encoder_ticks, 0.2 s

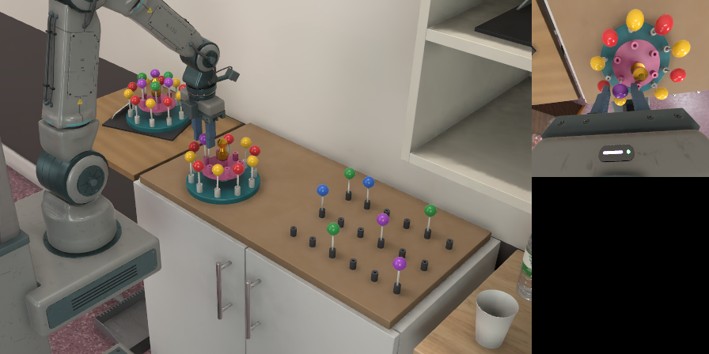R joints -4 5 -5 130 4 43 -1, 416 1 145, 5 4 -100, -6 -100 -4, 37. Torso joints 460. Base. Camera -565 -1136 976, 61 58 -53, 69 -72 1
2004,2103,1988,3523,2093,2536,2041,37,460,0,0,2048

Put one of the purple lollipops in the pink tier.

2004,2104,1988,3523,2093,2535,2041,44,460,0,0,2048
